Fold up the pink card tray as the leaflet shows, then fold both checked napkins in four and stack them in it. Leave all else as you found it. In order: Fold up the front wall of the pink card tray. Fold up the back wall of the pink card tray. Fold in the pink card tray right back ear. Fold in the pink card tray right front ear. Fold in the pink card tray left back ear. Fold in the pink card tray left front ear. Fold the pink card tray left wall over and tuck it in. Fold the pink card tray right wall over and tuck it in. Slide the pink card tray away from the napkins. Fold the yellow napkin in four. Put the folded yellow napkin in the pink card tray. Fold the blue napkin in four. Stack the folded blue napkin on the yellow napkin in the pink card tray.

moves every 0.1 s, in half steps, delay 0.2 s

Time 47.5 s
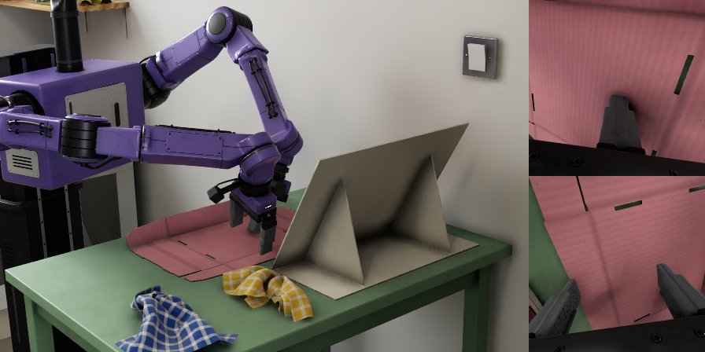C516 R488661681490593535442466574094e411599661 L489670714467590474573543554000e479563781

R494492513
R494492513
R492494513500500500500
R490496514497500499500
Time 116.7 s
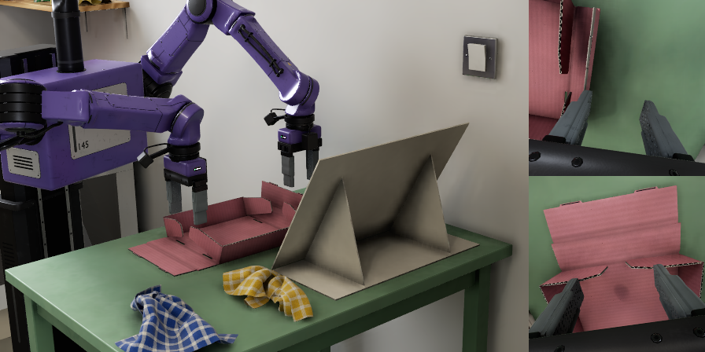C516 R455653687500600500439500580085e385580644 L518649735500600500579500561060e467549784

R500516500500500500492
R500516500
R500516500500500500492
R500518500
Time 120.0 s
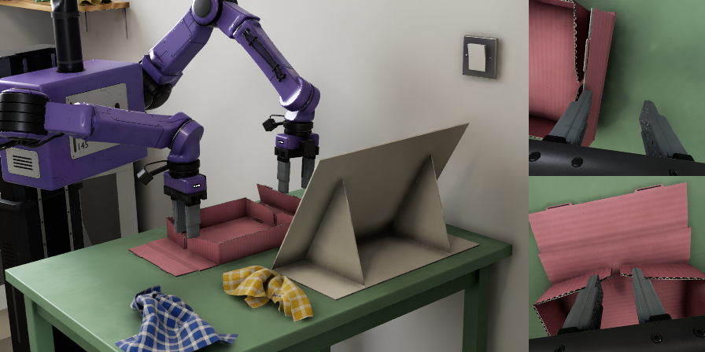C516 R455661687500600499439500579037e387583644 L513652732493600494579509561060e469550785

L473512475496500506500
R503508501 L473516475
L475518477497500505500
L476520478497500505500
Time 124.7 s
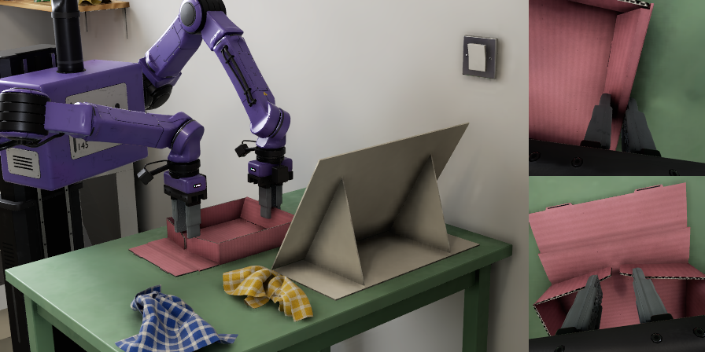C516 R455660687499600500439500579039e387583644 L500664722498600498580503561017e463553772

L506516498503498497490
L506518500
R504504499 L509520501
L509524501503498497500
L511526503
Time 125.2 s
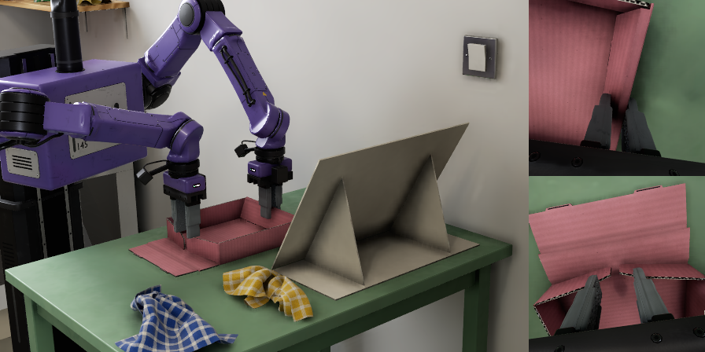C516 R455660687500600500439500579041e387583644 L500664722498600499580502561017e463553772

L511528503
L511530503
hold
hold
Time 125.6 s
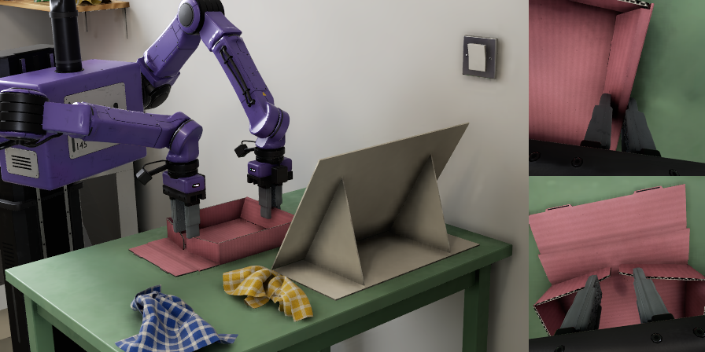C516 R454660687500600500439500579040e387583644 L500664722499600499580502561017e463553772

L506516500503498497510
L503506497503498497508
L500504494
L496506493
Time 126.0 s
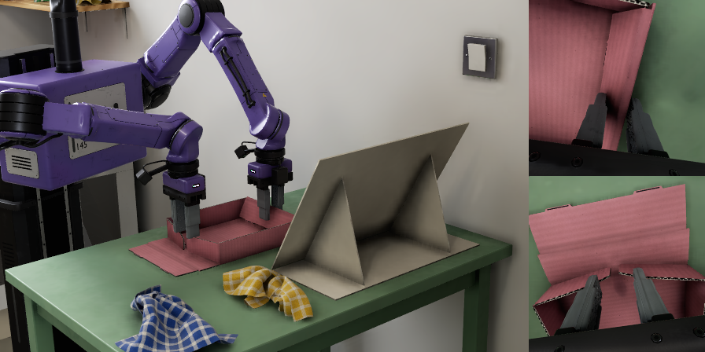C516 R455661687500600500439500579040e387584644 L500665722499600499579501561027e463554771

L492514496501500497503
L494522496
L495526497
L497530499501500502493
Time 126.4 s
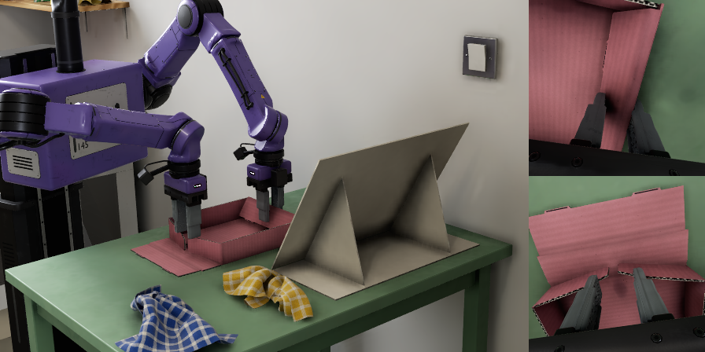C516 R455660687500600500439500579041e387583644 L500665721501600500579499561031e462554769

L500532500
L500530500499500504490
L501530502
L503530503499500503490
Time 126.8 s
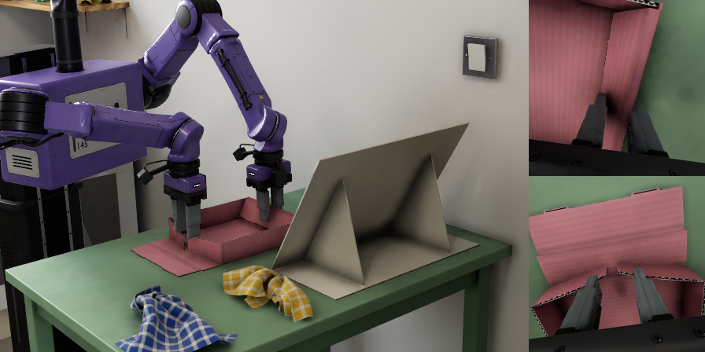C516 R455660687500600500439500579041e387583644 L500665721501600500579499561022e462554769

L506530504501500502490
L506530506501500502490
L506530506501500502490
L506532504501500502490
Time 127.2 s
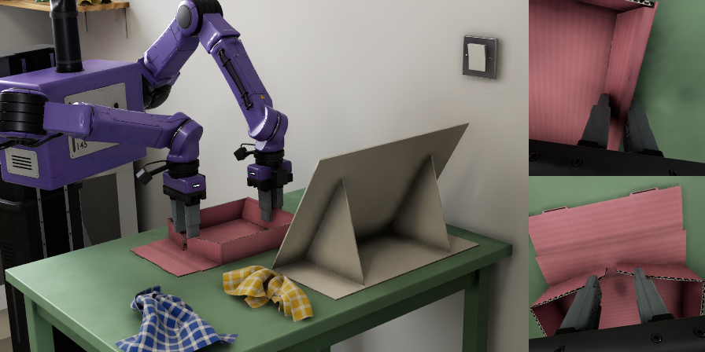C516 R454660687500600500439500579041e387584644 L500665721501600500579500561020e462554770

L506532504
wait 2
L502516499503500501510
L501506496503500501511
L500508494
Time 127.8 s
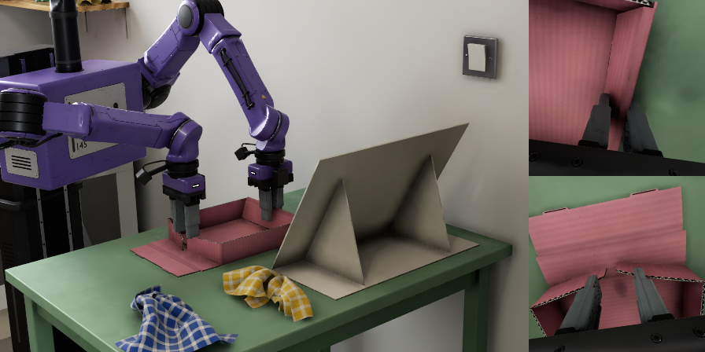C516 R454660687500600500439500579041e387584644 L500665721500600499579500561020e463554770

L497514492502500499514
L496522493
L496530493
L499532498
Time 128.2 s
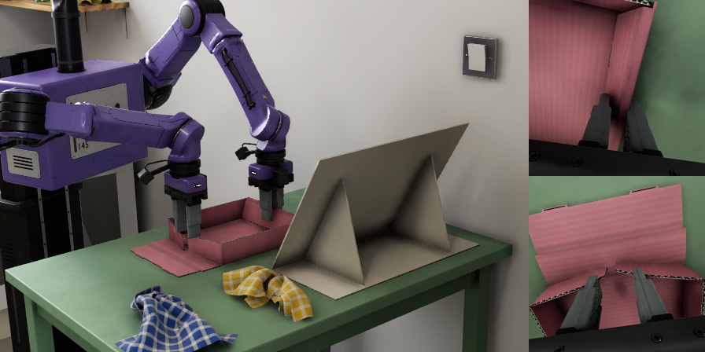C516 R455660687500600500439500579040e387583644 L500665721500600499579501561030e463554770

L502524499
hold
hold
hold
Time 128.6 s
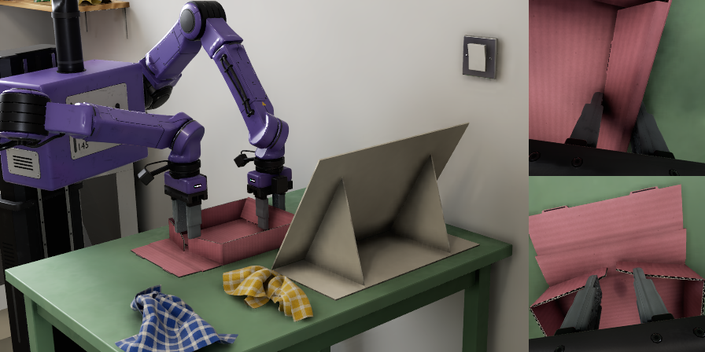C516 R455661687500600500439500579040e387583644 L500670720500600500579500561035e463557768

L503500501500500500496
L503498503500500500490
L506498504
L508500506501500497490
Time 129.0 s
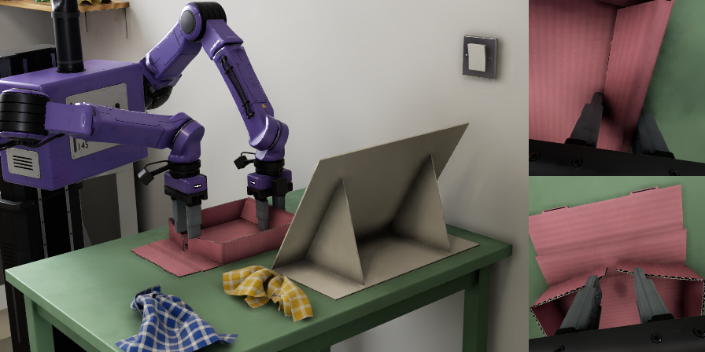C516 R455661687500600500439500579040e387583644 L500670720499600500579501561030e464557768

L508500506
L509502508501500497490
L511502507503500497490
L511502507503500497490
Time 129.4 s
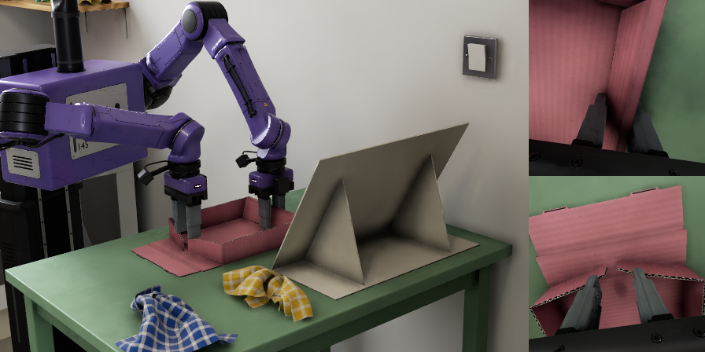C516 R455661687500600500439500579041e387583644 L501670721499600499579502561026e465556769

L508502504503500497490
L505502503503498497490
hold
hold
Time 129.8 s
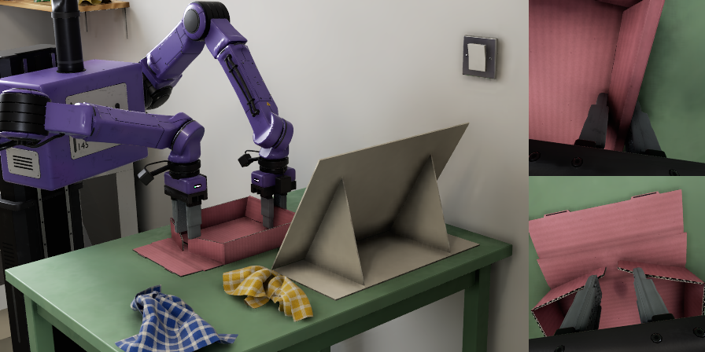C516 R455661687500600500439500579041e387583644 L502670722498600499579502561023e465557770

L503502501
hold
L503502501503500497490
hold
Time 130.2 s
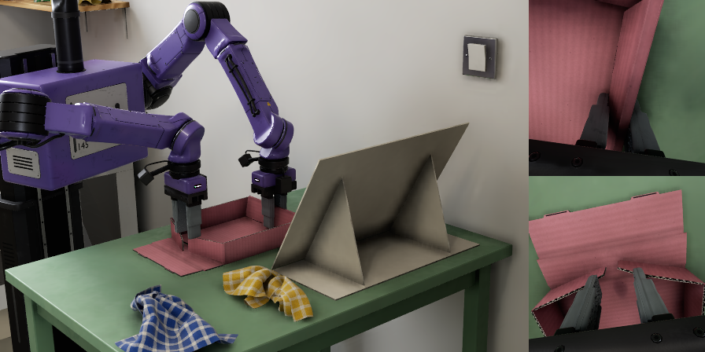C516 R455661687500600500439500579041e387583644 L502670722498600499579502561022e465557770

hold
L503502501498500501500
L503502501494500508500
L503500501489500512490
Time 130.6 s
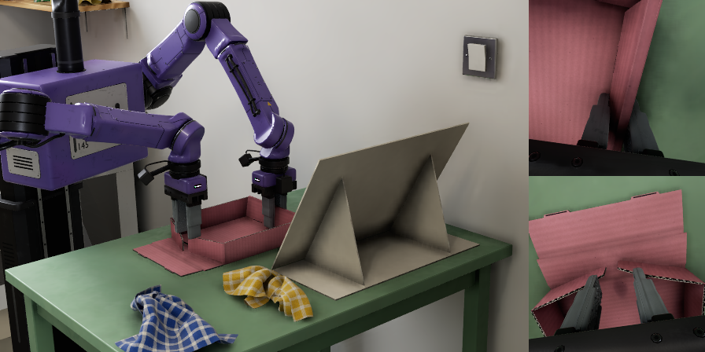C516 R455661687500600500439500579040e387583644 L502670722498600499579502561021e466557770

L503500501488500515491
L500500500491500511492
L500498500492500509492
L499498498496500506492
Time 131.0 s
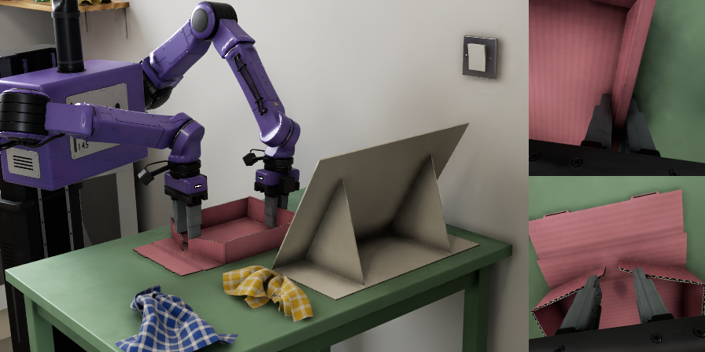C516 R455661687500600500439500579041e387583644 L502670722491599493579512560017e471558775

hold
hold
hold
hold
hold
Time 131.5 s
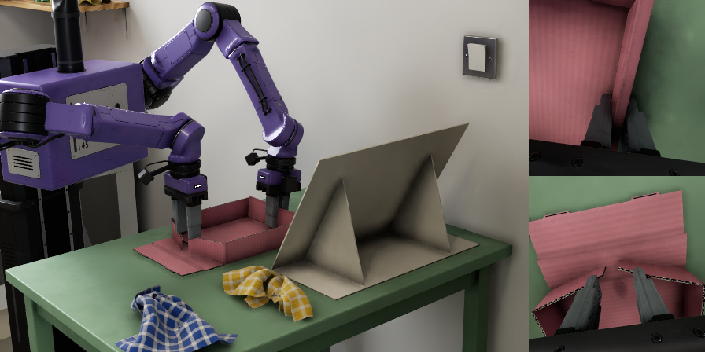C516 R455661687500600500439500579041e387583644 L502670722489599492579513560017e471558776

L498498501504498494500
L500498500510498486500
L500500500516500478500
L500502500521500474500
L500504500523500473500
L501504502521500474500e444500447
